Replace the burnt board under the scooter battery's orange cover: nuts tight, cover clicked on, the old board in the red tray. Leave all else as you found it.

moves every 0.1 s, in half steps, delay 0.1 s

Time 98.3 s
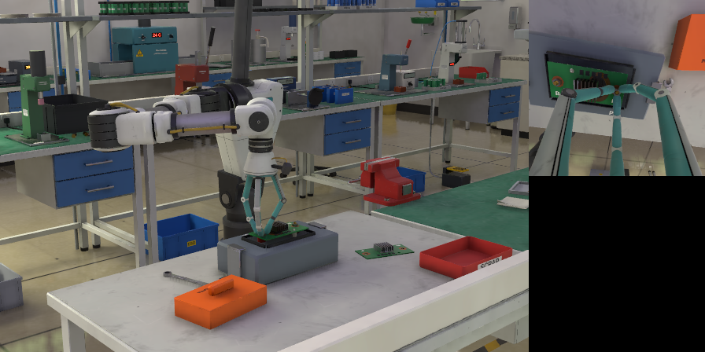C513 R493637691500600500414500449010t500489699i510505699m491506699e405570688

R501498503498350499500
R499498502500350500500
R499498502500350500500
R499498502500350500500
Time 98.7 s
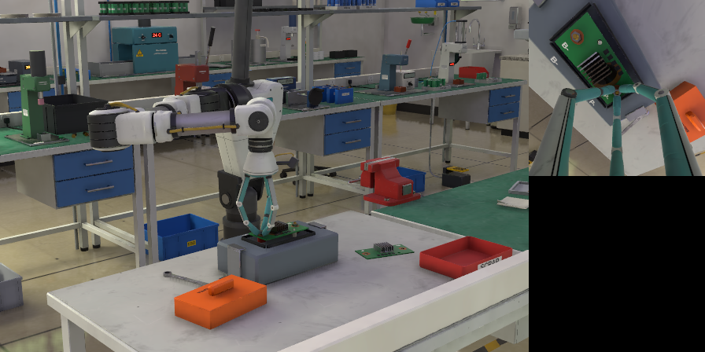C513 R494637691500600500468500405010t500489699i510505699m491506699e405570688

R501498503500350500500e492494502
R501498503500350500500
R501498503500350500500
R501498503500350500500
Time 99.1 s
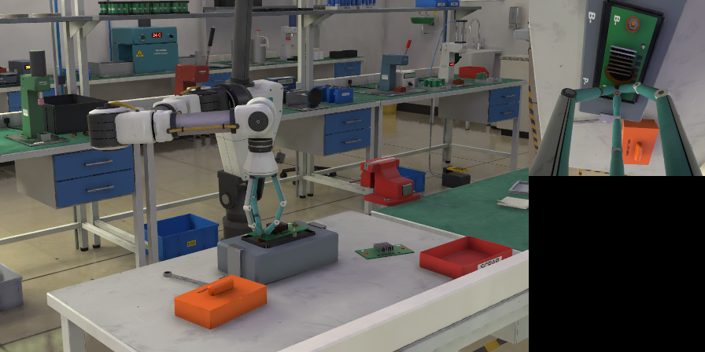C513 R494637691500600500547500411010t500489699i510505699m490506699e405570688

R501498503500358500500
R501498503500396500500
R501498503498440499500
hold
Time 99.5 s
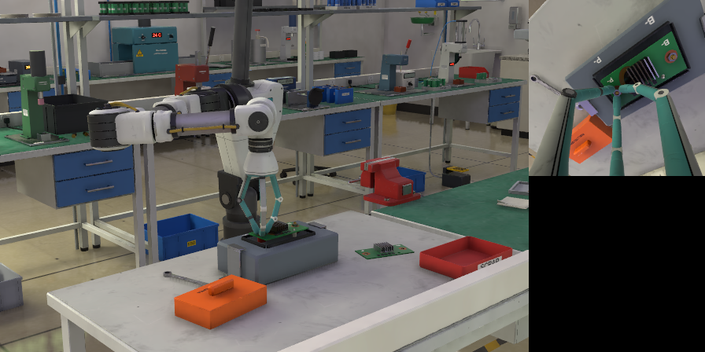C513 R494637691500600501593500462010t500489699i510505699m490506699e405570688

hold
hold
hold
R501488503
R499478502499502502500
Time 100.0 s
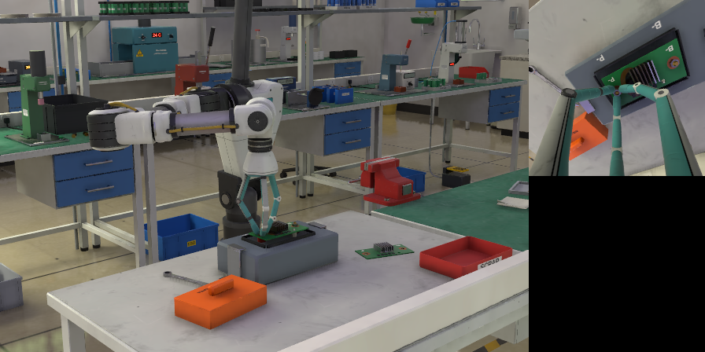C513 R494637691501600500595499468010t500489699i510505699m490506699e405570688

R499470494500520500500
R500466486500542500500
R497476472500576500500t500503499i495498498m504497498
R497488460500604500500t500503500i496499499m503498499
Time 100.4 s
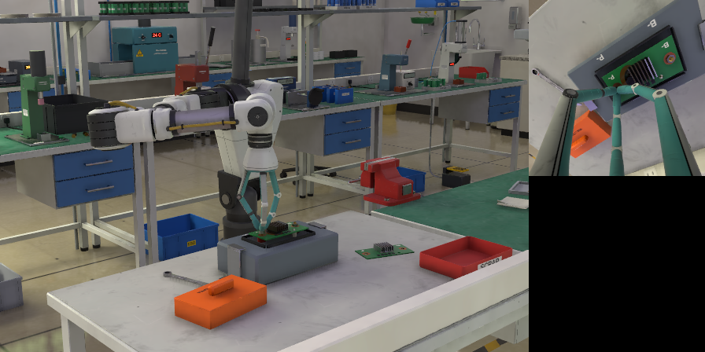C513 R493634690500600500592500461000t500494698i506503698m494503698e405570688

R497498453500624500500
R496500450500634500500t500501502i499500502m501500502e493498503
R495502449500636500500t500502501e495498504
R495504449500636500500t500503501i497499501m502498501e495500504
